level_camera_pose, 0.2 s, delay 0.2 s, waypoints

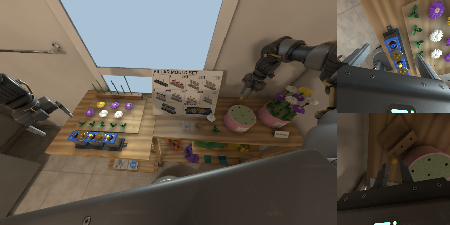R 484 514 520, 0 100 2, 40 2 -91, 28. L -515 447 265, 0 100 0, 59 0 80, 110. Base. Head -11 54. Camera 649, 0 81 59, 100 0 0
R621628380500600502540502409028 L371612316500600500559500580110 B500500500 E500500

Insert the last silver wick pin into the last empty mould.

R621635380500600502540502409028 B500500499
